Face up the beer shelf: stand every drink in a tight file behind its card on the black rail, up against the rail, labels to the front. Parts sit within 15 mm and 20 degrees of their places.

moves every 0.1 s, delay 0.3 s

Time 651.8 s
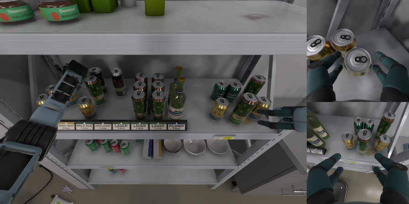C545 R600588320491571570599500514075t519454631i519546631m481546631r481455631e601608232 L385615387435570530542500591077t519547631i519454631m481454631r481546631e419581293 E500545

hold
Lt500493500i500506500m500506500r500494500
Lt500487500i500512500m500512500r500488500
Lt500487500i500512500m500512500
Lt500499500i500502500m500502500r500498500
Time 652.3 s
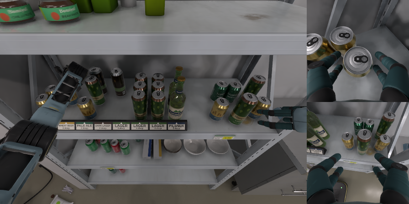C545 R600588320491571570599500514075t519454631i519546631m481546631r481455631e601608232 L385617387436571531543500590077t519547631i519454631m481454631r481546631e419581294 E500545

Lt500496499i500507499m500507499r500493499
Lt500489498i500517497m500517497r500484497
Lt500482497i500526495m500527495r500474495
Lm500525495
Lr500476495
L500497498
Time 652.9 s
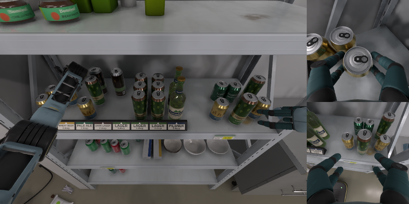C545 R600588320491571570599500514075t519454631i519546631m481546631r481455631e601608232 L385617387436571531543500590057t519537631i519463631m481463631r481537631e419581293 E500545

L500495498500500499500
L500492498
L500490498500500499500
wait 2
L500496498
